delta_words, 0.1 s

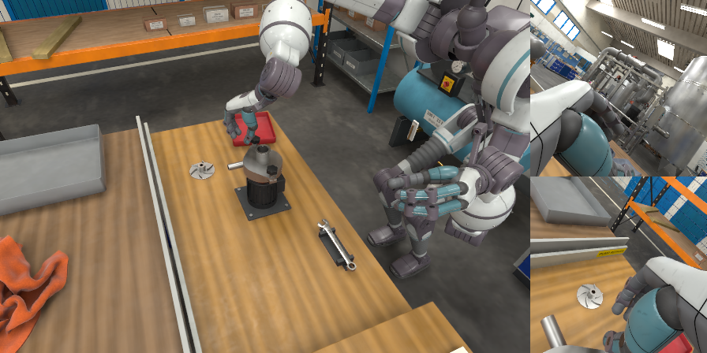R -61 622 852, 0 100 2, -81 -1 59, 28, tips 26 36 152, 30 85 154, 6 85 155. L 275 469 467, -98 17 6, 12 33 94, 46, tips 22 -24 153, 30 -91 155, 6 -91 154. Base. Camera 1528, 1 68 73, 100 -2 0

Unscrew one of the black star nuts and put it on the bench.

R right 2 down 1 near 2 tipaway 0 open 8t497492502i500500500m500500500 L right 0 tipaway 0 close 1t500500500i500500500m500500500 B500500500
